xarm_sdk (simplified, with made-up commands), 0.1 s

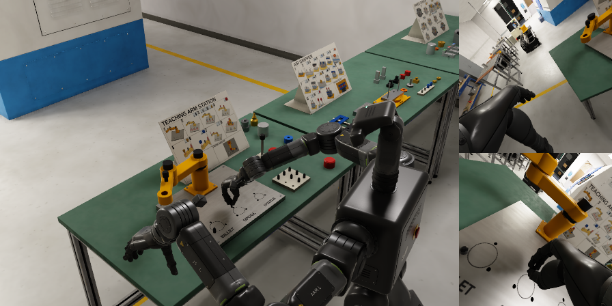R 602 -150 67, 0 0 -100, 99 -10 0, 2, tips 16 39 124, 24 55 125, 6 57 125, -10 42 56, -22 42 51. L 402 479 382, 0 0 -100, -100 1 0, 96, tips 15 12 123, 21 -106 124, 4 -106 125, -13 -107 122, -28 -104 102. Base. Camera -247 1076 1234, 48 -70 -53, -83 -55 -3
right.set_servo_cartesian([601.8, -150.4, 66.7, -179.7, 0.2, 84.2])
right.set_gripper_position(20)
right.move_thumb(15.8, 38.7, 123.9)
right.move_index(23.9, 54.7, 125.4)
right.move_middle(6.0, 57.2, 124.6)
right.move_ring(-10.1, 42.5, 55.9)
right.move_little(-21.9, 41.9, 50.7)
left.set_servo_cartesian([402.2, 478.6, 382.2, -179.8, 0.3, -90.4])
left.set_gripper_position(850)
left.move_thumb(15.0, 12.0, 123.1)
left.move_index(21.1, -105.7, 124.2)
left.move_middle(4.0, -106.2, 125.3)
left.move_ring(-12.6, -106.9, 121.5)
left.move_little(-28.1, -104.4, 102.2)
base.move(0.0, 0.0, 0.0)

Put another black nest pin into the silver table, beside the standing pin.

right.set_servo_cartesian([619.8, -95.0, 63.6, -179.8, 0.2, 84.7])
right.set_gripper_position(2)
right.move_thumb(15.8, 51.8, 118.9)
right.move_index(22.3, 48.3, 123.2)
right.move_middle(5.9, 50.3, 121.6)
right.move_ring(-10.2, 42.7, 55.7)
right.move_little(-21.6, 41.9, 50.6)
left.set_servo_cartesian([402.1, 478.7, 382.1, -179.8, 0.2, -90.4])
base.move(0.1, 0.0, 0.0)
